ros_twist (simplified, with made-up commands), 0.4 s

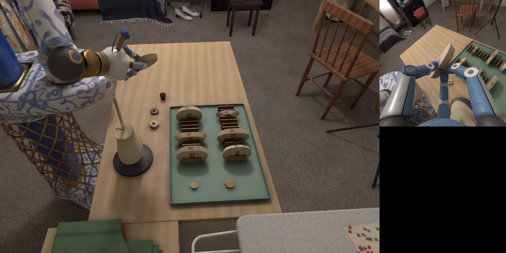R 374 -189 357, 51 70 -51, 32 -70 -64, 10, tips 0 -18 147, 6 8 143, -7 8 143. Base. Camera 475 -846 803, 5 66 -75, 100 -8 0

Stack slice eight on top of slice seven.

twist: {linear: {x: -0.150, y: -0.092, z: 0.033}, angular: {x: 0.80, y: 0.07, z: -1.02}}
gripper: {position: 0.000}
thumb: {thumb_x: 0.000, thumb_y: 0.000, thumb_z: 0.000}
index: {index_x: 0.000, index_y: 0.000, index_z: 0.000}
middle: {middle_x: 0.000, middle_y: 0.000, middle_z: 0.000}
cmd_vel: {linear: {x: 0.000, y: 0.000}, angular: {z: 0.000}}
